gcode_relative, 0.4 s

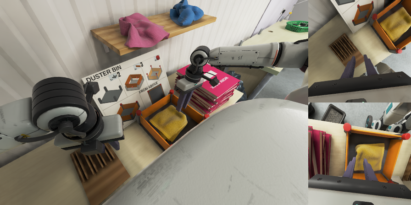R 349 -410 101, 1 14 -99, 3 99 14, 30. L 344 -46 188, 15 -8 -99, -47 -88 0, 34. Base. Head -40 48. Camera 130 -51 578, 51 -43 -74, -64 -77 0

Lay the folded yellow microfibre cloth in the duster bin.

T1 G91 G1 X-2.8 Y2.1 Z33.2 A-2.7 B-0.1 C-2.6 S30.2
